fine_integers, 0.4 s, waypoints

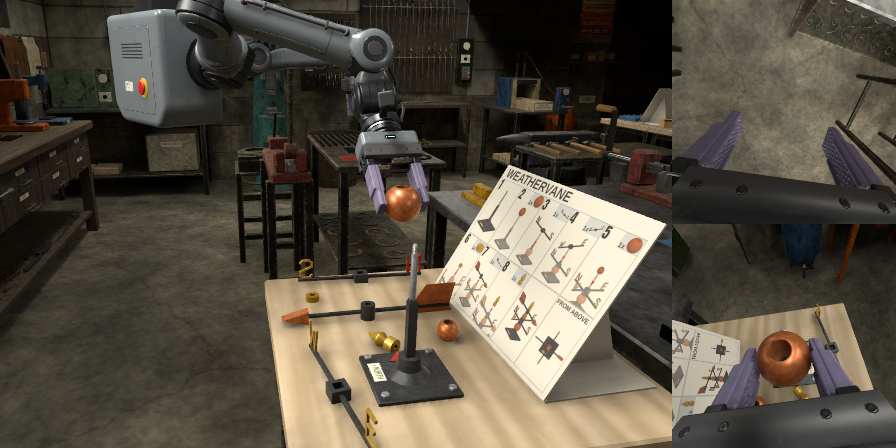R -35 -863 269, -36 -66 -66, -88 48 0, 57. L 662 -28 295, 3 -7 -100, -42 -91 5, 94. Base. Camera -629 -1384 480, 63 71 -30, 75 -66 1
-3497,-86260,26884,12029,-20270,5456,5684,66199,-2799,29494,30079,-6609,623,9400,0,0,0

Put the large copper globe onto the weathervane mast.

-5827,-90799,26211,12024,-20278,5443,4685,66210,-2840,29505,30077,-6608,623,9400,-13,-16,-2
